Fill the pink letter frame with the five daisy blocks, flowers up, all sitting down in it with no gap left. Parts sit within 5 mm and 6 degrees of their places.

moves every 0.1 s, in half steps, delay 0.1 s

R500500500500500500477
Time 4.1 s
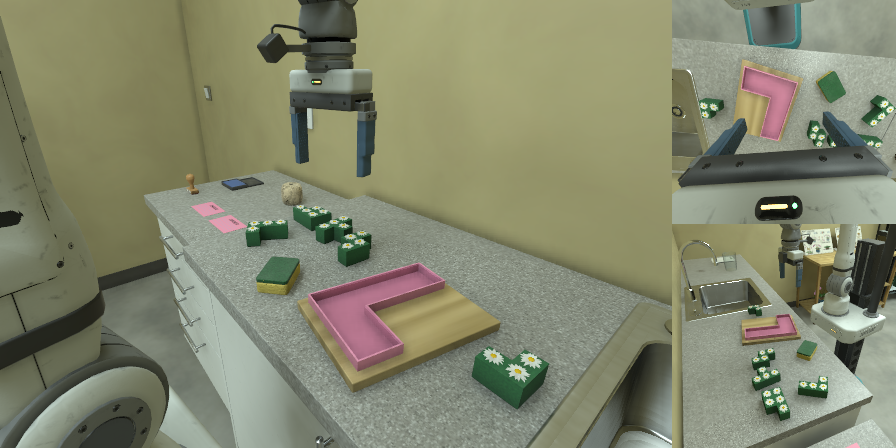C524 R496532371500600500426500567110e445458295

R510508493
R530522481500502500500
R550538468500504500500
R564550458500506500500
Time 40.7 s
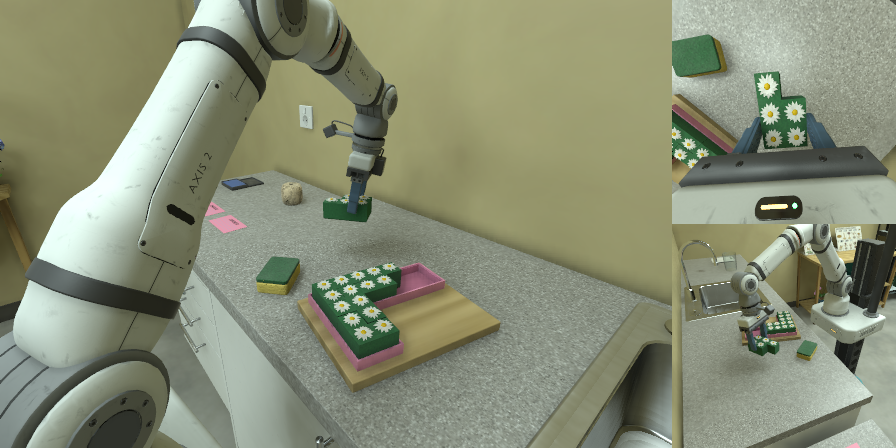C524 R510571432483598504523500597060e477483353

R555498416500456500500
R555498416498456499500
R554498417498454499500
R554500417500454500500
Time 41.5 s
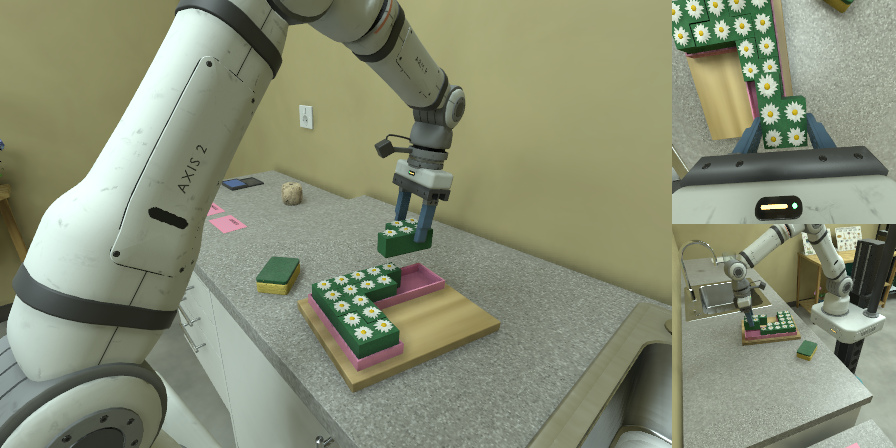C524 R534571396484598493460500591060e485477338

R511520484
R501514496
hold
hold
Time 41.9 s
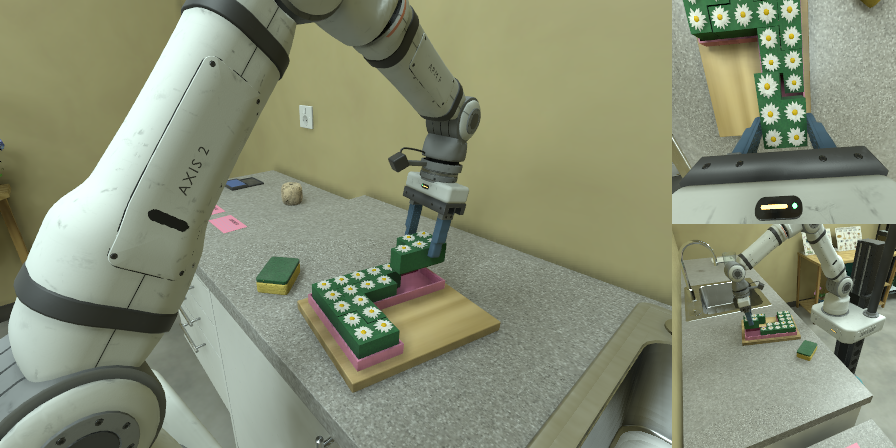C524 R537575391484598493456500590060e486477336

hold
hold
hold
R502508501
R502520501
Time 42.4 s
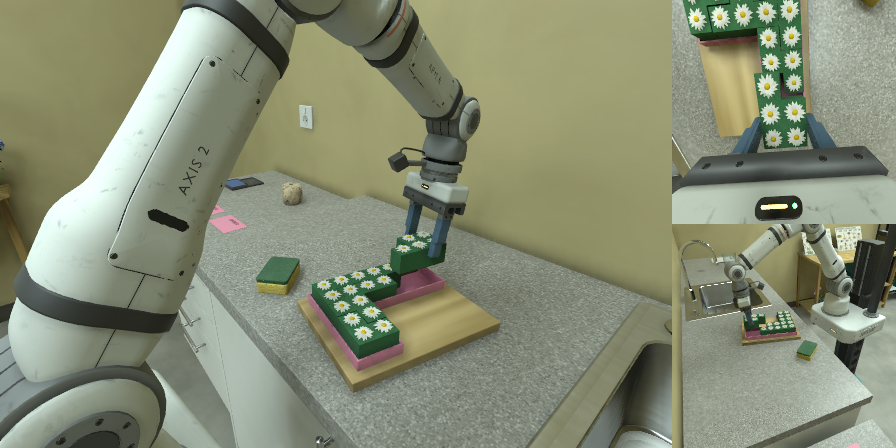C524 R537575391484598493456500590060e486477336

R499530502
R496532501
R494532500
R496530501
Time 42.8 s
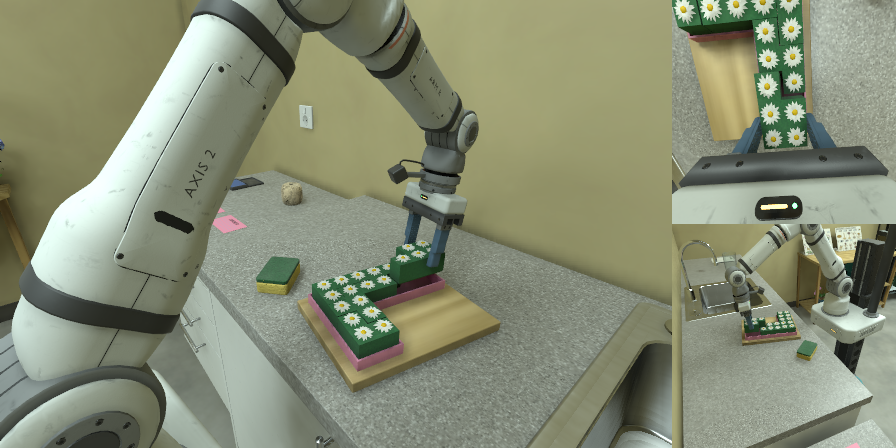C524 R537581391484598493456500590060e488478338

R498526501
R500522500
R500516500
R500510500500500500518
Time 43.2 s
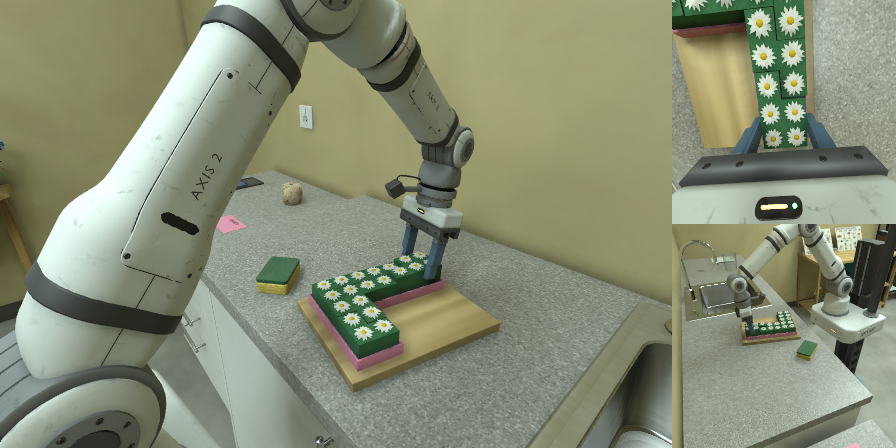C524 R536587391484598493456500590060e489480340

hold
hold
hold
hold
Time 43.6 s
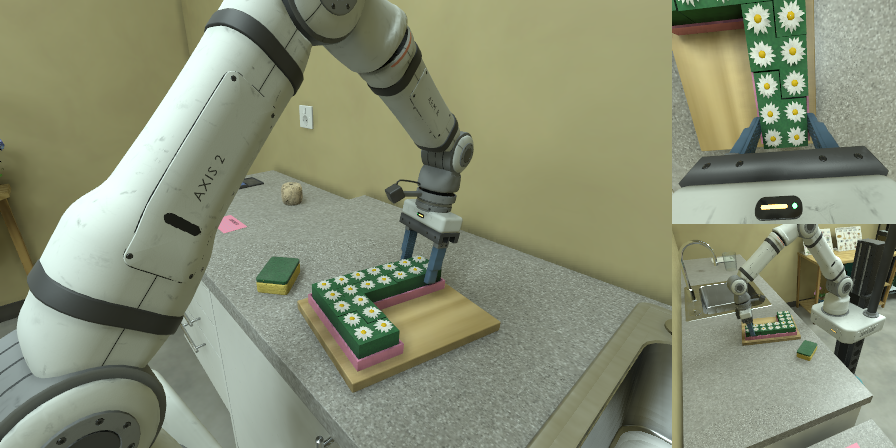C524 R536589391484598493456500590069e490481340

hold
hold
hold
R500478500
R500452500
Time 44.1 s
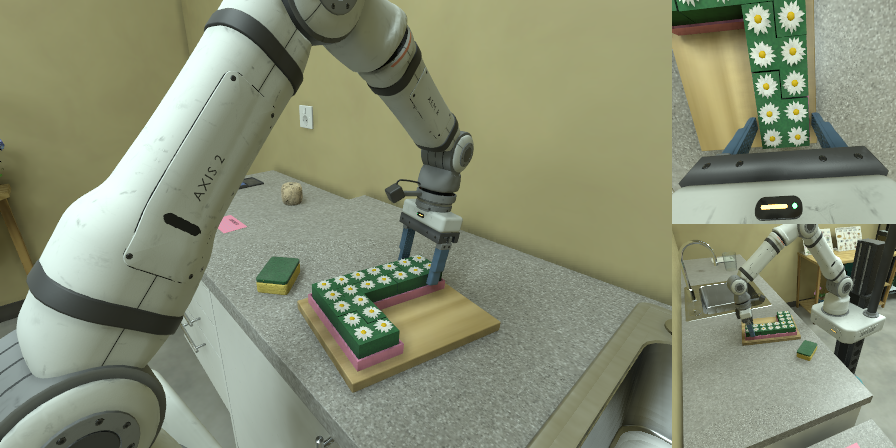C524 R536588391484598493456500590078e490481340

R499430498
R497418497500500500532
R495412495
R491414489
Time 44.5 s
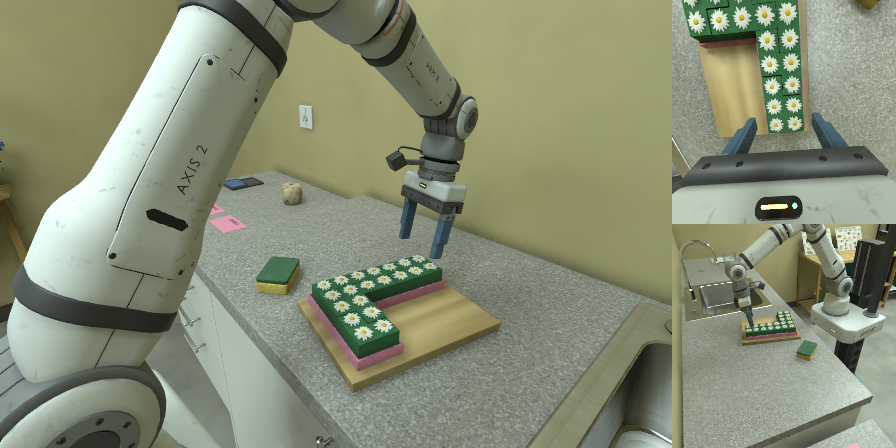C524 R536572391484598493456500590084e486476336

R479422478
R468436466
R458462455
R458486455
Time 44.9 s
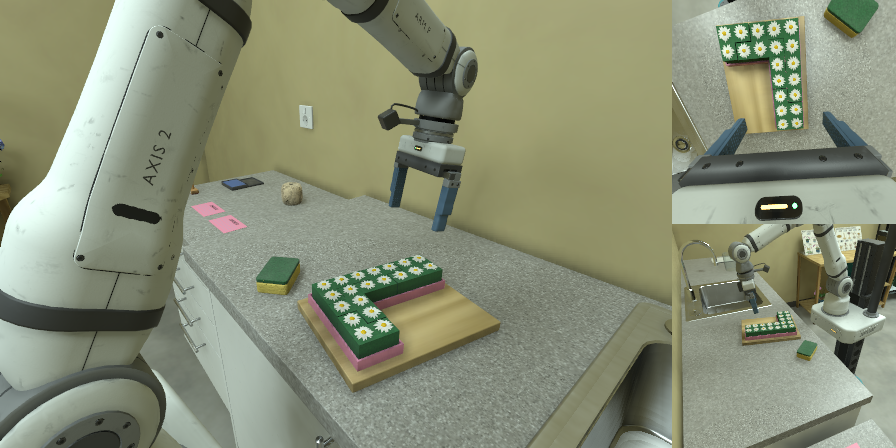C524 R531557385484599493456500590110e478470329

R468498466
R479500478
R491500489
hold
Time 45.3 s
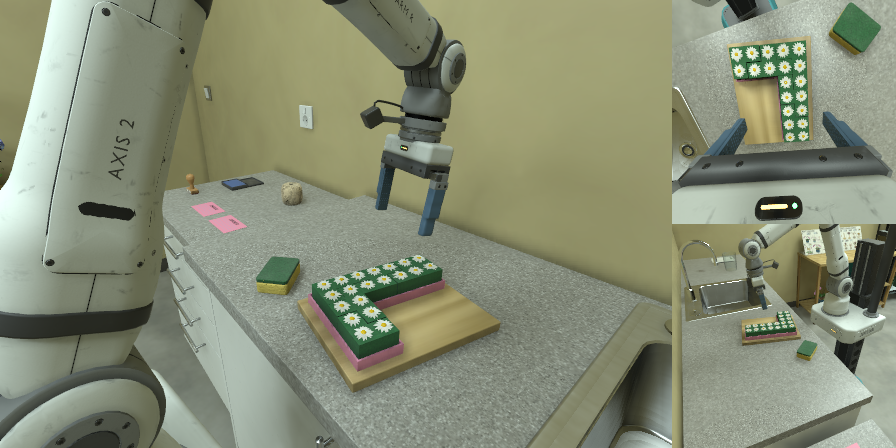C524 R524556379484599493456500590110e472465322

hold
hold
hold
hold
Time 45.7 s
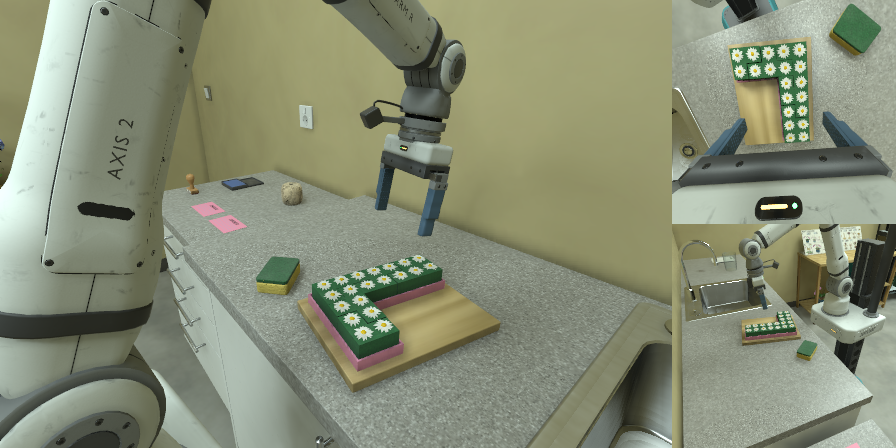C524 R524556378484598493456500590110e472465322

hold
hold
hold
hold
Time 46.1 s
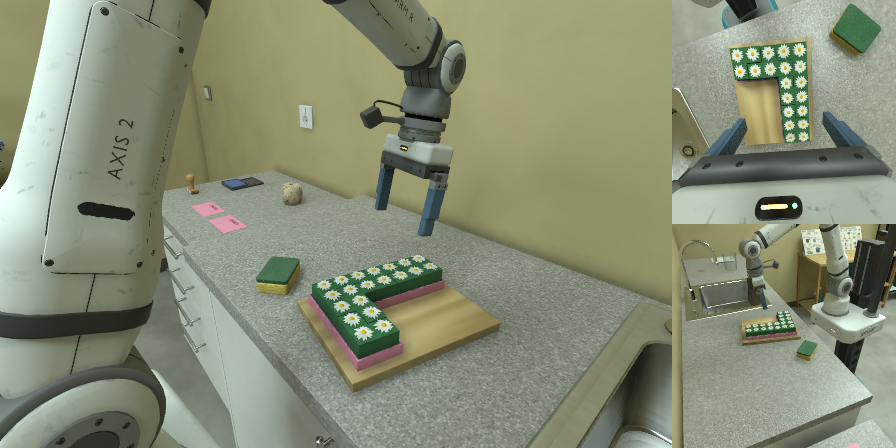C524 R524556378484598493456500590110e472465322

hold
hold
hold
hold
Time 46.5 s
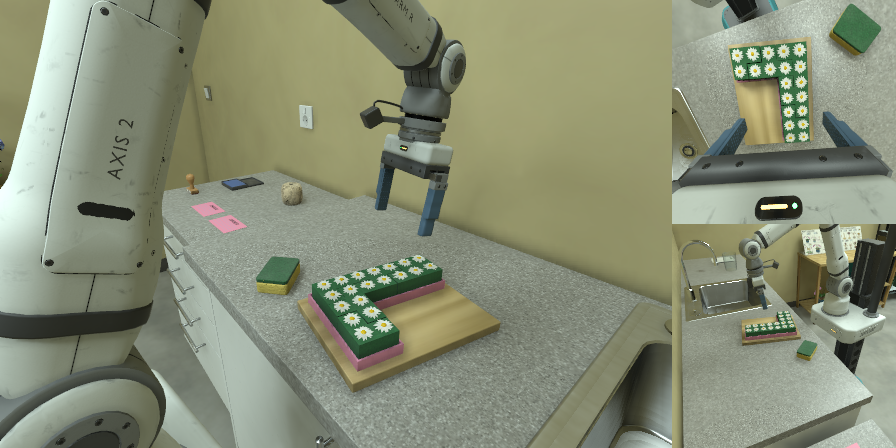C524 R524556378484598493456500590110e472465322

done
